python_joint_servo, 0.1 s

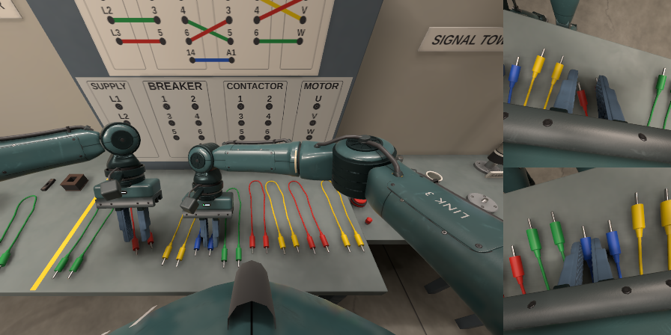R joints 78 -6 -100 66 111 -87 -110, 345 99 15, -50 0 -87, 0 100 0, 13. L joints 84 56 -96 108 108 -98 -125, 328 249 79, -50 -2 -87, -4 100 1, 26. Torso joints 359. Base. Head 0 44. Camera 112 0 491, 72 0 -69, 0 -100 0
right.servo_j([1.354, -0.110, -1.745, 1.143, 1.935, -1.515, -1.926])
right.gripper.move(0.013)
left.servo_j([1.467, 0.983, -1.683, 1.889, 1.876, -1.709, -2.184])
left.gripper.move(0.026)
torso.move(0.359)
base.move(0.000, 0.000, 0.000)
head.move(0.000, 0.767)

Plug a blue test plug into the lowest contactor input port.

right.servo_j([1.362, -0.111, -1.757, 1.145, 1.946, -1.506, -1.928])
right.gripper.move(0.000)
